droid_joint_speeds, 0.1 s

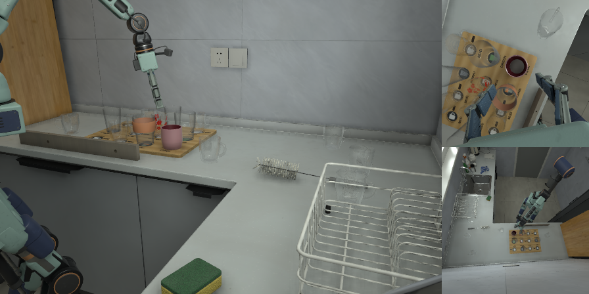R joints -17 33 -26 104 16 36 11, 562 -47 191, 17 -8 -98, -45 -89 -1, 102. Torso joints 380. Base. Camera -111 -1201 447, 61 72 -31, 76 -65 -1

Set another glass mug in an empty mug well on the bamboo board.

[0.55, 0.40, 0.05, -0.62, 0.16, 0.45, -0.18, 0.27, 0.010, 0.000, 0.000, 0.00]
